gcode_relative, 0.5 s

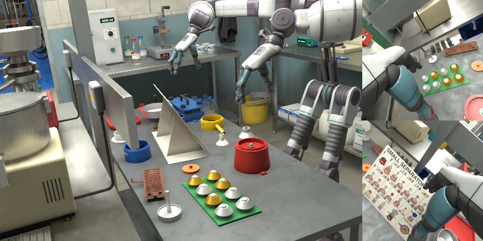R 617 -315 345, 0 0 -100, 100 0 0, 119, tips 21 -14 152, 30 130 154, 6 130 155. L 728 272 351, 0 0 -100, -100 0 0, 119, tips 22 14 152, 30 -130 154, 6 -130 154. Base. Camera 1606 1184 716, -50 -80 -34, -83 55 -9

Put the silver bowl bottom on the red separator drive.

M100 (base) 96.6 61.3 -7.8
